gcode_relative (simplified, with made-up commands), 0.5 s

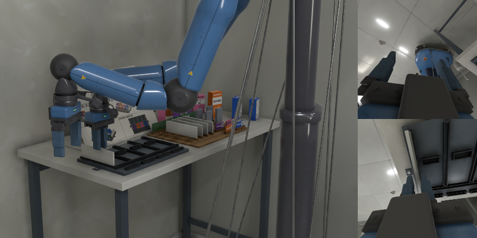R 547 -23 71, 1 0 -100, -41 -91 0, 19. L 495 328 175, 0 0 -100, 0 -100 0, 94. Base. Camera -177 1686 640, 24 -94 -25, -97 -25 0

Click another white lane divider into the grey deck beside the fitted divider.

T1 G91 G1 X-33.4 Y-69.2 Z31.0
